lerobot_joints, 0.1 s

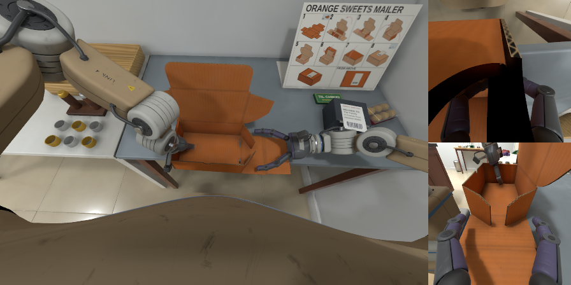R joints 46 60 -82 101 -22 33 126, 312 -147 848, 2 94 -34, 100 -2 0, 124, tips 0 -71 146, 0 70 147. L joints 93 6 -123 121 -69 -33 113, 327 141 802, 34 0 -94, 2 100 1, 4, tips 0 13 129, 0 -8 129. Torso joints 487. Base. Head 3 63. Camera 83 0 1336, 45 2 -89, 4 -100 0
{"right_j1.pos": 45.6, "right_j2.pos": 59.9, "right_j3.pos": -82.5, "right_j4.pos": 100.7, "right_j5.pos": -22.0, "right_j6.pos": 33.2, "right_j7.pos": 125.7, "right_grip.pos": 98, "right_thumb_x.pos": 0.0, "right_thumb_y.pos": -70.8, "right_thumb_z.pos": 146.3, "right_index_x.pos": 0.0, "right_index_y.pos": 69.8, "right_index_z.pos": 147.3, "left_j1.pos": 93.1, "left_j2.pos": 6.0, "left_j3.pos": -123.0, "left_j4.pos": 121.3, "left_j5.pos": -68.8, "left_j6.pos": -33.1, "left_j7.pos": 113.2, "left_grip.pos": 3, "left_thumb_x.pos": 0.0, "left_thumb_y.pos": 12.6, "left_thumb_z.pos": 128.9, "left_index_x.pos": 0.0, "left_index_y.pos": -8.4, "left_index_z.pos": 129.1, "t1.pos": 487.3, "forward.pos": 0.0, "left.pos": 0.0, "turn_left.pos": 0.0, "pan.pos": 2.5, "tilt.pos": 63.2}

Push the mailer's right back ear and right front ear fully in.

{"right_j1.pos": 45.7, "right_j2.pos": 59.4, "right_j3.pos": -82.4, "right_j4.pos": 101.5, "right_j5.pos": -22.1, "right_j6.pos": 31.7, "right_j7.pos": 126.1, "right_grip.pos": 83, "right_thumb_x.pos": 0.0, "right_thumb_y.pos": -60.5, "right_thumb_z.pos": 145.8, "right_index_x.pos": 0.0, "right_index_y.pos": 59.3, "right_index_z.pos": 146.7, "left_j1.pos": 92.2, "left_j2.pos": 5.9, "left_j3.pos": -123.8, "left_j4.pos": 121.0, "left_j5.pos": -68.4, "left_j6.pos": -35.0, "left_j7.pos": 113.1, "left_grip.pos": 0, "left_thumb_x.pos": 0.0, "left_thumb_y.pos": 6.2, "left_thumb_z.pos": 126.1, "left_index_x.pos": 0.0, "left_index_y.pos": 1.4, "left_index_z.pos": 123.9, "t1.pos": 486.9, "forward.pos": 0.0, "left.pos": 0.0, "turn_left.pos": 0.0, "pan.pos": 2.5, "tilt.pos": 63.2}
